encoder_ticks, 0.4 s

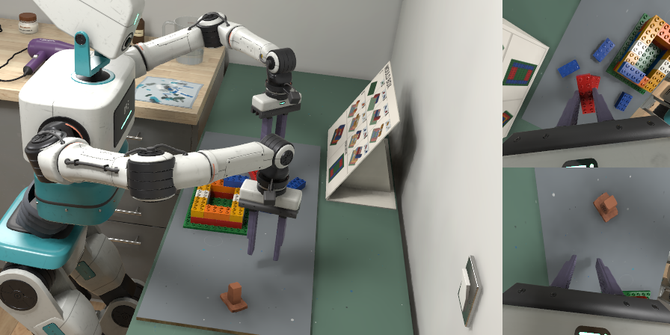R joints 111 36 -111 87 -73 83 -34, 516 -205 60, 0 0 -100, -99 17 0, 48. L joints 110 35 -100 88 -74 92 1, 502 180 112, 0 0 -100, -77 -64 0, 30. Torso joints 288. Base. Camera 517 -1508 1024, -3 87 -50, 99 9 9
3308,2459,789,3037,1218,2996,1665,48,3305,2445,908,3045,1210,3100,2061,30,288,0,0,2048

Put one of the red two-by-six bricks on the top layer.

3308,2459,789,3037,1217,2995,1665,48,3307,2353,933,3074,1233,3089,1989,20,288,0,0,2048
